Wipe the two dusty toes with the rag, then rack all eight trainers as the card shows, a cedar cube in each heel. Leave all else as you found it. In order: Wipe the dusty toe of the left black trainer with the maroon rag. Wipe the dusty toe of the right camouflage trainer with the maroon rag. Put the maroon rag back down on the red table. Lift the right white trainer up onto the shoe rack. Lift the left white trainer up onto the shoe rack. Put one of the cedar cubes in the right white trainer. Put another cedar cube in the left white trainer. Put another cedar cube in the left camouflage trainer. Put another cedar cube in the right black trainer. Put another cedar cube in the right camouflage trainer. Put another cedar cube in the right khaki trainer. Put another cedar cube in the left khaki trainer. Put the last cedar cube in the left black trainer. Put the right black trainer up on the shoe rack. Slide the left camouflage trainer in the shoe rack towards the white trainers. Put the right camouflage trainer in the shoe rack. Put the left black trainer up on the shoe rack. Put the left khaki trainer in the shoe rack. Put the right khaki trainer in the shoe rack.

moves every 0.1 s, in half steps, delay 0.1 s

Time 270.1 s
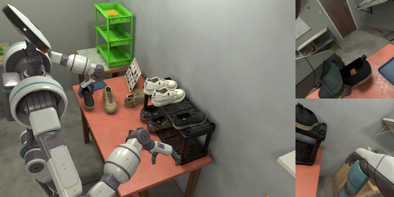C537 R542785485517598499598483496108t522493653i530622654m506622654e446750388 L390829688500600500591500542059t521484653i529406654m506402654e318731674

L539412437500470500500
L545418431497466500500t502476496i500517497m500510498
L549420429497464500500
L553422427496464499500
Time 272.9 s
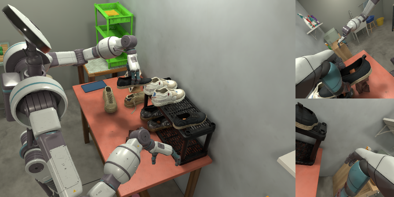C537 R542785485517598499598483496108t522493653i530622654m506622654e447751388 L490733607499600500456500590039t521474653i530416654m506413654e387730668

L617486478
L617496478
L617504478
L615512477
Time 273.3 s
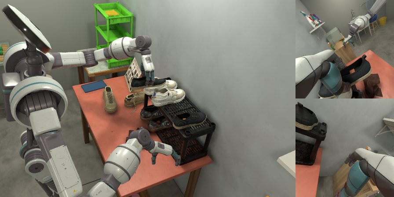C537 R542785485517598499598483496108t522493653i530622654m506622654e447751388 L514731603499600500456500590039t521474653i530416654m506413654e408725658

L614520476t503479495
L612532472
L607538469
L602548465
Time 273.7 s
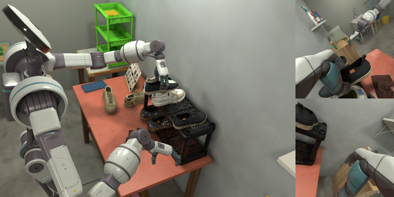C537 R542785485517598499598483496108t522493653i530622654m506622654e447751388 L536736598499600500456500590039t522474653i530416654m506413654e425721645

L597554464
L588560467e558484431
L574562472e549486436
L552556483e532494452
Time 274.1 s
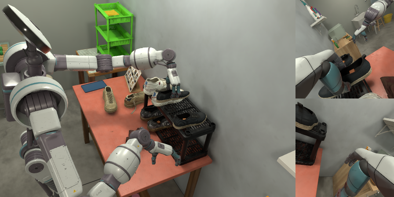C537 R542786485517599499598483496108t522493653i530622654m506622654e447751388 L555747591499600500456500590039t522473653i530416654m506413654e438718630

L532544493
L516524502
hold
hold
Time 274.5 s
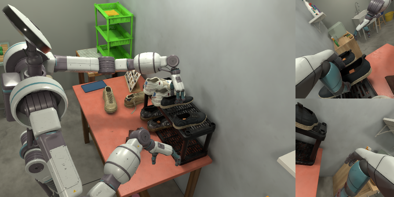C537 R542786485517599499598483496108t522493653i530622654m506622654e447751388 L561755590500600500456500590039t522473653i530416654m506413654e443717622

hold
L509520501500500500500
L520540502499500502500
L526552504
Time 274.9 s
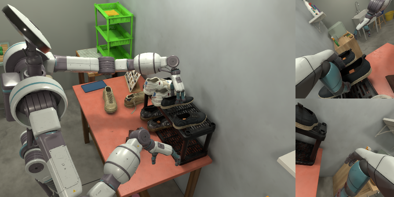C537 R542785485517598499598483496108t522493653i530622654m506622654e447750388 L562757590500600500456500590039t522473653i530416654m506413654e444717622

L526546504499500502500
L518536506
L510530503t501485497i499511497m500505498
L503524502t500495499i500504499m500502499
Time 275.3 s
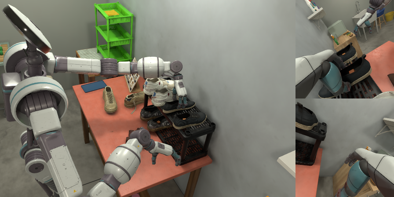C537 R542786485517599499598483496108t522493653i530622654m506622654e447751388 L567767591499600499456500590039t522473653i530416654m506413654e448715613

L502518501t500501500i500499500m500499500
hold
L500504500i500499500m500499500
Lt501500500m500499500
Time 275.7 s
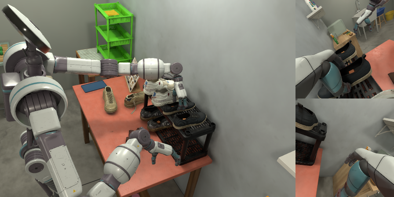C537 R542785485517598499598483496108t522493653i530622654m506622654e446750388 L567769591499600499456500590043t522476653i530413654m506411654e449715611

Lt500502500i500498500m500498500
Lt500505500i500492500m500494500
Lt500509500i500487500m500489500
Lt500513500i500485500m500487500
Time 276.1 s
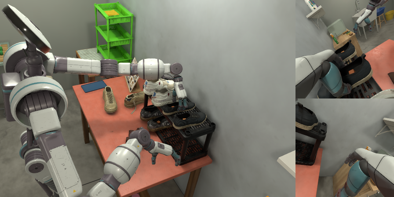C537 R542786485517599499598483496108t522493653i530622654m506622654e446751388 L567770591499600499456500590052t522480653i530408655m506406655e449716612

Lt500513500i500488500m500489500
Lt500511500i500490500m500490500
Lt500509500i500490500m500490500
Lm500492500
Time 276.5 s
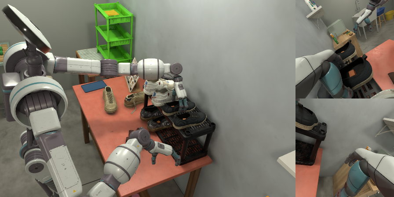C537 R542786485517599499598483496108t522493653i530622654m506622654e447751388 L567770591499600499456500590079t522493653i530394655m506394655e449716612

hold
L500496500
L500476500
L502452501
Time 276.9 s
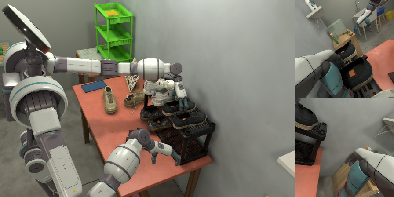C537 R542786485517599499598483496108t522493653i530622654m506622654e447751388 L567769591499600499456500590092t522499653i530386655m506386655e449716612

L498422503
L490408507i500498500m500499500
L466408520t500502500i500496500m500497500e473486562
L440422535
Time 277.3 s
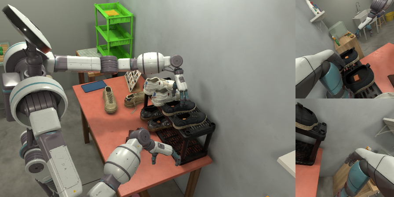C537 R542785485517599500598483496108t522493653i530622654m506622654e447750388 L566753592499600500456500590093t522499653i530385655m506385655e448712615

L417446553499496502500
L408460559496494505500
L404470561495488506500
L403478558493484510500
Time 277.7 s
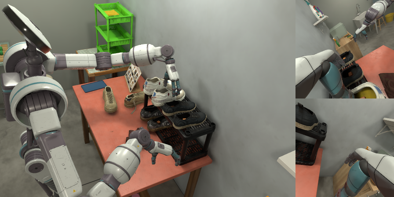C537 R542786485517599500598483496108t522493653i530622654m506622654e446751388 L552743601499600500454500589098t522501653i530383655m506383655e436716634

L404488561492480511500e415530579
L404492564492480511500e413526573
L402498567492478511500e409526568
L410502563492480511500e413524558
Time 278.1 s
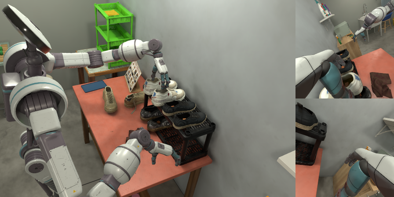C537 R542786485517599500598483496108t522493653i530622654m506622654e446750388 L532740613494600495443500582098t522501653i530383655m506383655e419722650

L441506541493486510500
L477504515
hold
hold
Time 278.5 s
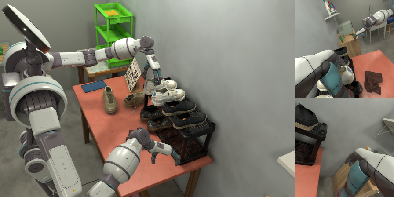C537 R542785486517598499598483496108t522493653i530622654m506622654e446751388 L519740621489599490435500576098t522501653i530383655m506383655e407726659

hold
hold
L498500503
L499500504
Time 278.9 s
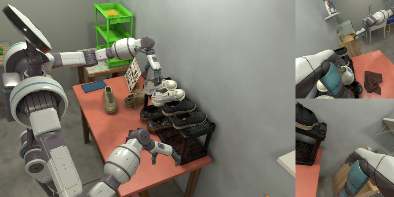C537 R542785485517599499598483496108t522493653i530622654m506622654e447751388 L519740621489599490435500576098t522501653i530383655m506383655e407725658

hold
hold
hold
hold
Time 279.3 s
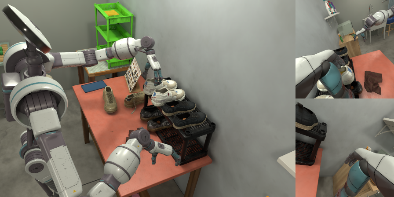C537 R542786485517599499598483496108t522493653i530622654m506622654e447751388 L519740622489599490435500576098t522501653i530383655m506383655e407725658

L463506527496490502500
L426510555493480507500
L403518576490474510500
L404518574489474509500
